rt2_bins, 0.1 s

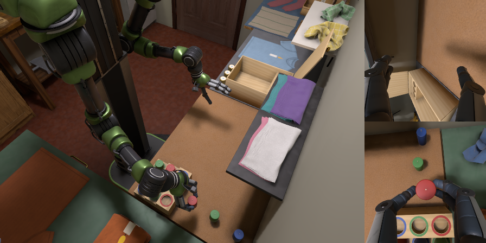R 510 -280 952, 50 1 -86, 1 -100 0, 31, tips 0 -24 145, 12 24 147, -12 24 147. L 376 213 1001, 84 0 -54, -54 0 -84, 126, tips 0 75 145, 12 -75 147, -12 -74 147. Base. Camera 647 -572 1909, -31 50 -81, 86 51 -1

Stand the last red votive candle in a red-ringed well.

0 115 124 129 128 128 123 223 128 128 128 128 128 128 128 128 128 128 128 128 128 128 128 0 128 128 128 128 128 128 128 128 128 128 128 128
